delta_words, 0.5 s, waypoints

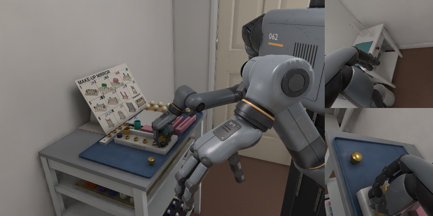R -20 517 866, -2 100 0, -97 -2 -23, 6, tips 16 31 123, 25 62 125, 6 45 63, -14 43 56. L 79 303 354, 0 100 0, 96 0 28, 96, tips 17 13 122, 29 -106 123, 6 -107 125, -18 -107 121. Camera 1346, -2 38 92, 100 4 0

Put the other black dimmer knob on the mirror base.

R down 2 open 5t500496500i500504500m500500500r500500500 L right 0
